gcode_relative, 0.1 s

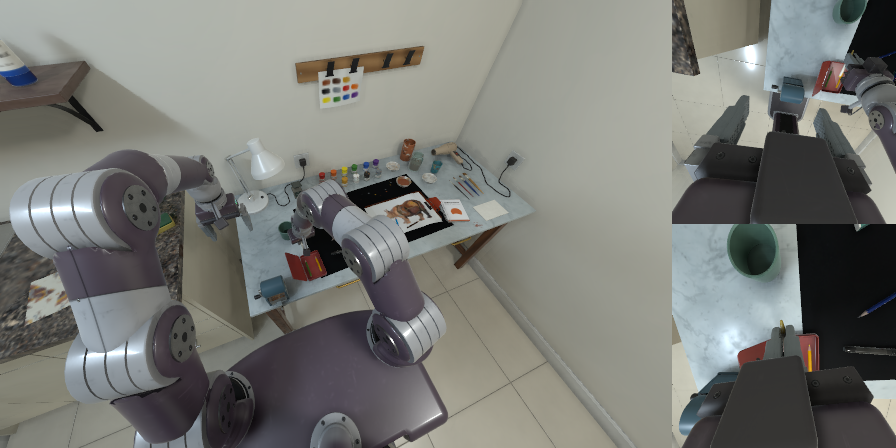R 549 -71 102, 30 7 -95, 12 -99 -4, 7. L 485 125 361, 0 0 -100, 0 -100 0, 94. Camera 13 -26 909, 56 -22 -80, -36 -93 0

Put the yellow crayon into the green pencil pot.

T1 G91 G1 X10.3 Y3.6 Z6.6 A0.6 B-3.6 C0.8 S6.1
